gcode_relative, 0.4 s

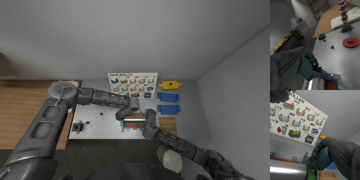R 291 -104 970, 1 1 -100, 94 -34 0, 16, tips 15 31 124, 24 61 125, 7 63 125, -11 43 56. L 293 105 969, -1 0 -100, 53 -84 -1, 16, tips 14 -31 124, 25 -61 125, 5 -62 125, -10 -43 55. Base. Head 0 69. Camera 216 0 1722, 36 0 -93, 0 -100 0

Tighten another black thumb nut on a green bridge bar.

T1 G91 G1 X-0.2 Y-0.2 Z-0.4 A-0.2 B0.0 C-1.5 S1.3
T1 M100 (thumb) -0.8 -4.0 2.0
T1 M100 (middle) 0.1 1.2 0.5
T2 G91 G1 X-0.3 Y-0.1 Z0.5 A0.0 B0.0 C-1.1 S0.5
T2 M100 (thumb) -0.8 4.3 1.9
T2 M100 (index) 0.3 -1.2 -0.1
T2 M100 (middle) 0.0 -1.7 0.6
